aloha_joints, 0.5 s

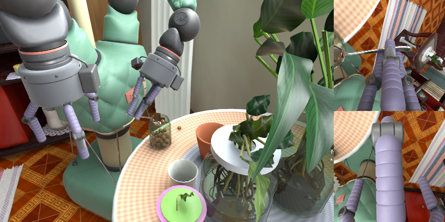R joints 34 -2 15 114 -24 44 -18, 338 -440 192, 0 0 -100, 0 -100 0, 102. L joints -36 40 24 93 46 35 1, 350 -266 142, -28 -60 -75, 14 -80 59, 14. Torso joints 44. Camera 629 -642 451, -38 74 -55, 90 43 -3
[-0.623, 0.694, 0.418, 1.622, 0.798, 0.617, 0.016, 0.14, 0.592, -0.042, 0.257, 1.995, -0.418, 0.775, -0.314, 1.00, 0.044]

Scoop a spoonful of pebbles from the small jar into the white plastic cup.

[-0.452, 0.610, 0.591, 1.624, 1.292, 0.759, -0.467, 0.00, 0.592, -0.041, 0.257, 1.995, -0.418, 0.775, -0.315, 1.00, 0.044]
